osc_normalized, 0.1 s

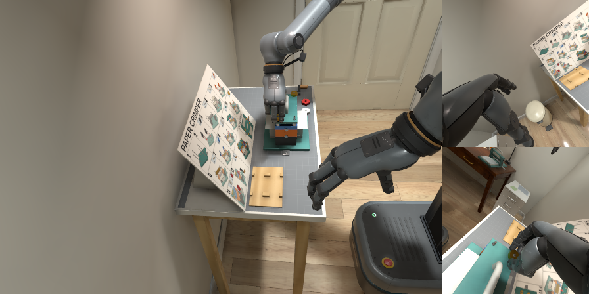R 586 -42 942, -1 -4 -100, 8 100 -4, 17, tips 16 30 123, 25 63 125, 6 63 125, -13 41 61. L 477 426 1159, 0 0 -100, -100 -1 0, 96, tips 17 13 122, 29 -106 123, 6 -107 125, -18 -107 121. Base. Camera 604 778 1609, 17 -70 -69, -99 -10 -14

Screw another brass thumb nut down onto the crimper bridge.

[0.000, 0.003, -0.001, -0.017, 0.002, -0.231, 0.96, 0.000, 0.000, 0.000, 0.000, 0.000, 0.000, 0.000, 0.000, 0.000, 0.000, 0.000, -0.006, 0.000, 0.000, 0.000, 0.000, 0.000, 0.000, -1.00, 0.000, 0.000, 0.000, 0.000, 0.000, 0.000, 0.000, 0.000, 0.000, 0.000, 0.000, 0.000, 0.000, 0.000, 0.000]
